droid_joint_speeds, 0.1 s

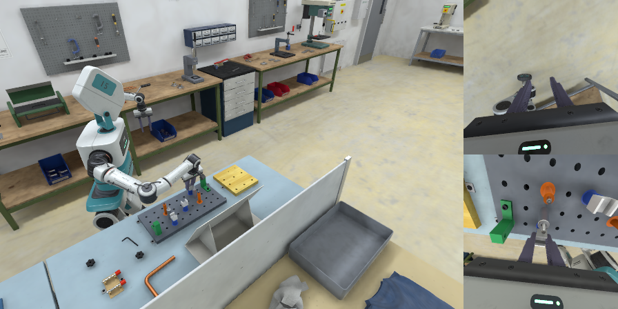R joints 73 37 -71 82 -85 92 104, 491 -151 79, -17 29 -94, -87 -50 0, 26. L joints 51 132 -52 132 113 -78 106, 202 470 183, 0 0 -100, 98 17 0, 50. Torso joints 357. Base. Camera 541 -1418 1147, 14 82 -56, 98 -18 -2

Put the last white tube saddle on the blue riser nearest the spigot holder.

[-0.02, 0.01, 0.01, 0.01, 0.01, -0.02, -0.01, 0.69, 0.00, 0.00, 0.01, 0.00, 0.00, 0.00, 0.01, 0.61, 0.000, 0.000, 0.000, 0.00]
